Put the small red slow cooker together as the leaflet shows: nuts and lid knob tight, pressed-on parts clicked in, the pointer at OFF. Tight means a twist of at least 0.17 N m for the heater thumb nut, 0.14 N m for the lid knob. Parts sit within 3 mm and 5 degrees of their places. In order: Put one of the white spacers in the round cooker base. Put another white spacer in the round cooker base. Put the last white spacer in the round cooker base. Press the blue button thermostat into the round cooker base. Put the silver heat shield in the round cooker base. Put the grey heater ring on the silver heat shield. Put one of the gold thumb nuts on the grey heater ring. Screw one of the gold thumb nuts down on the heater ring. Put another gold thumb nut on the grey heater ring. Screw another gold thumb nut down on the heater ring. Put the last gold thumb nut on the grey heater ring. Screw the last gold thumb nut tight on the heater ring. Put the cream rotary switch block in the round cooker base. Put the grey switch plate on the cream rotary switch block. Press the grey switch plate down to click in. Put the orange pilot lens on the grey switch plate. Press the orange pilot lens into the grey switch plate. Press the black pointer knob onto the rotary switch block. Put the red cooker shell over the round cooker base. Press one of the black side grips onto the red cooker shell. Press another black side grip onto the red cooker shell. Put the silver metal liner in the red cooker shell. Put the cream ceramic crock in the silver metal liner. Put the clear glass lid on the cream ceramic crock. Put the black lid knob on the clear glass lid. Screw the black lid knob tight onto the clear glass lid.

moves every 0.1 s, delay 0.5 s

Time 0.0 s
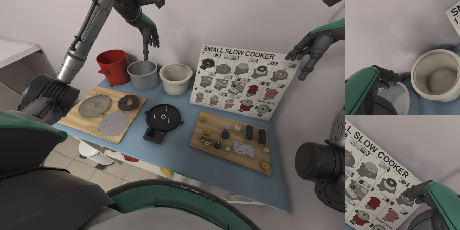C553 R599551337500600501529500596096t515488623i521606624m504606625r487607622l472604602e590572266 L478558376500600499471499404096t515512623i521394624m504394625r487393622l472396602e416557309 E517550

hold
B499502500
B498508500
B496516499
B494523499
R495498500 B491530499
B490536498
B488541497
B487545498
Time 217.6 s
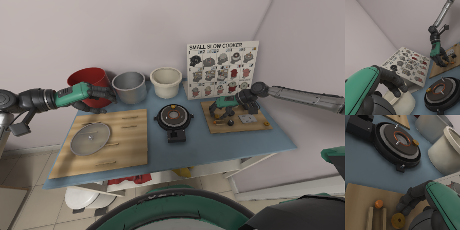C552 R564621347499600500408499538033t515523625i523570625m506571626r490540566l479539559e621541272 L442580323551582528428558461046t515484625i524423625m506423625r490460566l479461560e396586226 E491548

Rt500504500i500495500m500496500
Rt500503500i500495500m500496500
Rt500502500i500497500m500496500
Rt500499500i500501500m500495500
Rt500504499i500497499m500499500
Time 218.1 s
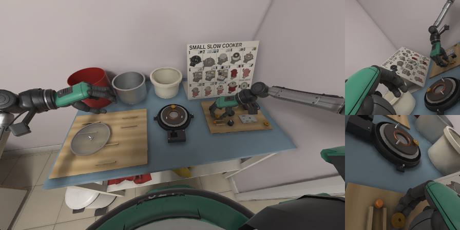C552 R564621347499600500408499539023t515528624i523566625m506567625r490540566l479539559e621541272 L442580323551582528428558462046t515484625i524423625m506423625r490460566l479461560e396586226 E491548

Rt501510497i500494498m500498498r500500498l500501499
Rt501512497m500497498r500500497l500500497
Ri499495499l501500497
Ri499495499r500500497l501500497
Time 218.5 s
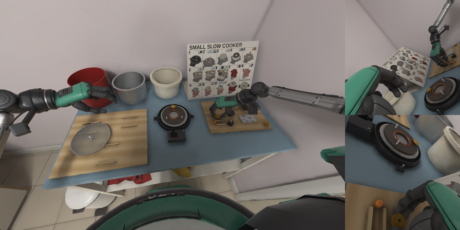C552 R564621347499600500408499539020t515528625i524564626m506563625r490540566l479539559e621541272 L442580323551582528428558462046t515484625i524423625m506423625r490460566l479461560e396586226 E491548

Rr500500497
Ri499494498m499495498l500500498
Rr500500497l500500498
Rt502511497i499493498l500500498
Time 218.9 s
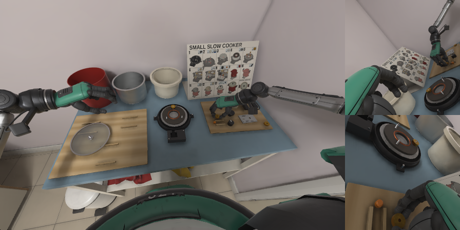C552 R564621347500600500408499539018t515530624i524563625m507563625r491540564l479539557e621541272 L442580323551582528428558462046t515484625i524423625m506423625r490460566l479461560e396586226 E491548

Rr499500497l500501498
Rt502512497r499501498l500501498
Ri498493498
Rr500501499l500501499
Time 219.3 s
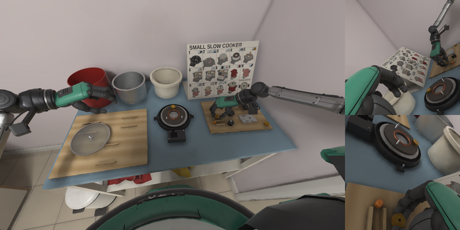C552 R564621347499600500408499539017t515530624i524563625m506563625r491540560l479539554e621541272 L442580323551582528428558462046t515484625i524423625m506423625r490460566l479461560e396586226 E491548

Rr500501499
Rl500501499
Rt501513496i499492498r500501499
Rm500495498r500502499
R500497500
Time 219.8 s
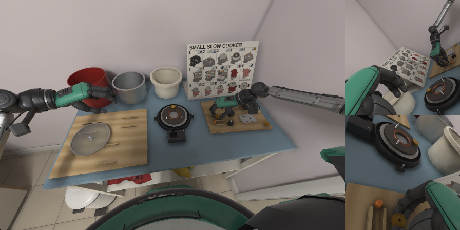C552 R564621347499600500408499539017t515531624i524563625m506563625r490541558l479540552e621541272 L442580323551582528428558462046t515484625i524423625m506423625r490460566l479461560e396586226 E491548

R500487500t502513496
R499477500500499499500
R490472499500494499500
R479473498500489500500e497494508
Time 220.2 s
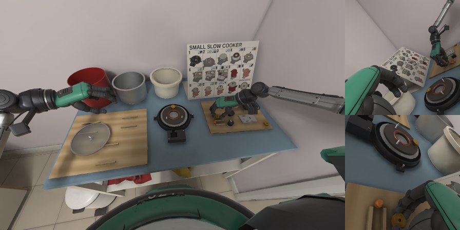C552 R564621347499600500408499539017t515531624i524563626m506563625r490542556l478541551e621541272 L442580323551582528428558462046t515484625i524423625m506423625r490460566l479461560e396586226 E491548

R470482498500485500500
R466494497500483500500
R465500497499482500500
R465500496499481500500
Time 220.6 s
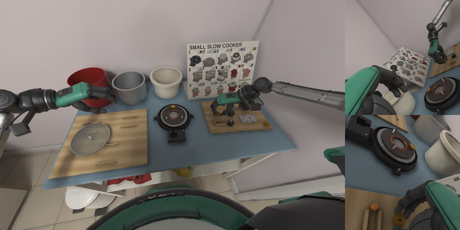C552 R562613347500600501406500535017t515531624i524563626m506563625r490543556l478541551e622539271 L442580323551582528428558462046t515484625i524423625m506423625r490460566l479461560e396586227 E491548

R464499496500481500500
R464500496500482500500
R464500496500482500500
R464500497500482501500e475503525
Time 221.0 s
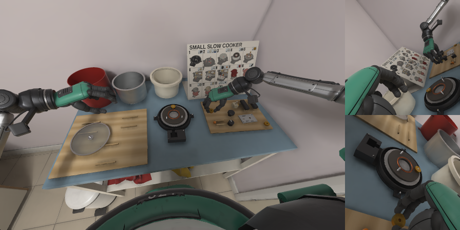C552 R549609346500600500401500512017t515531624i524563626m506563625r490543556l478541551e617540279 L442580323551582528428558461046t515484625i524423625m506423625r490460566l479461560e396586226 E491548

R465499497500482501500t501513496i498491497
R465499497500482500500
R465500496500482500500
R464500496500482500500
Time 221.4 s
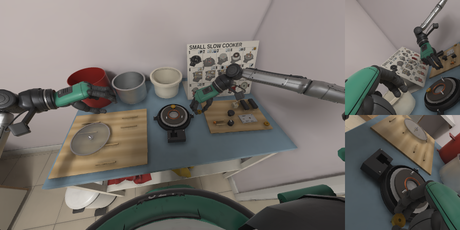C552 R533609344501600500401501483017t515531624i524563626m506563625r490543556l478541551e608543290 L442580323551582528428558462046t515484625i524423625m506423625r490460566l479461560e396586226 E491548

R464500496500482500500
R465500497500482500500e462501519
R466500497500482500500
R469499497500483500500
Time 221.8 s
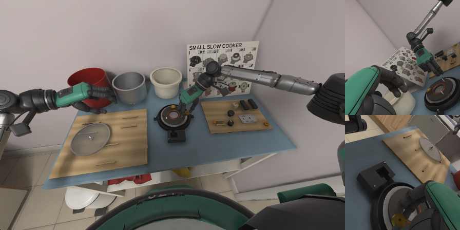C552 R517609343500600500410500457017t515531624i524563626m506563625r490543556l478541551e596545300 L442580323551582528428558461046t515484625i524423625m506423625r490460566l479461560e396586226 E491548

R475499497500487500500
R483499498500492500500
R492500499501496500500
hold
